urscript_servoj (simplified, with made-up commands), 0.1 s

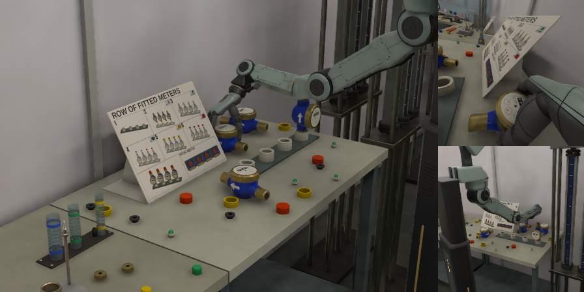R joints -15 47 46 41 -91 -56, 656 308 48, -33 7 -94, 20 98 0, 75, tips 20 9 149, 27 102 150, 5 104 150, -16 104 145. Torso joints 650. Base. Camera -1326 1572 941, 79 -49 -37, -53 -85 0
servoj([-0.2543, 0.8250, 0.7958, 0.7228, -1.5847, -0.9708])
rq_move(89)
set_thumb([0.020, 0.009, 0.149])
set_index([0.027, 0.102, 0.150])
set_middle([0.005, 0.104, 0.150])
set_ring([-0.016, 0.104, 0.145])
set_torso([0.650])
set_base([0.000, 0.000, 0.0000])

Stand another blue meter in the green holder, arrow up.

servoj([-0.2594, 0.8290, 0.7899, 0.7177, -1.5840, -0.9675])
rq_move(122)
set_thumb([0.022, 0.043, 0.145])
set_index([0.026, 0.084, 0.149])
set_middle([0.005, 0.094, 0.148])
set_ring([-0.016, 0.098, 0.145])
